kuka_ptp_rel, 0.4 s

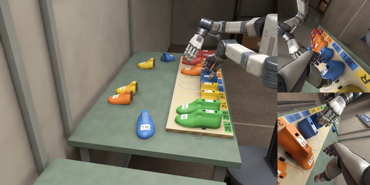R joints 64 62 -58 126 74 -61 -26, 498 -173 99, 46 -10 -88, 20 98 -1, 84, tips 15 -4 124, 22 96 125, 4 95 125, -12 95 122, -28 96 106. L joints 89 49 -90 128 87 -47 -31, 422 41 76, 36 -10 -93, 22 97 -2, 69, tips 15 -6 125, 22 -91 126, 4 -89 126, -12 -85 122, -30 -88 109. Torso joints 636. Base. Camera 743 1254 585, 5 -89 -45, -100 -4 -2

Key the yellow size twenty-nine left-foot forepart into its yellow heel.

R: PTP_REL {A1 3.44, A2 -5.02, A3 1.35, A4 -20.81, A5 10.90, A6 -3.29, A7 -17.13}
R: GRIP(82.5)
R: SET_thumb({thumb_x 0.0, thumb_y 1.0, thumb_z -0.4})
L: PTP_REL {A1 1.86, A2 0.13, A3 1.19, A4 0.13, A5 2.55, A6 -1.27, A7 -0.03}
L: GRIP(82.6)
L: SET_ring({ring_x -0.1, ring_y -5.3, ring_z -0.4})
L: SET_little({little_x 2.4, little_y -1.9, little_z -0.5})
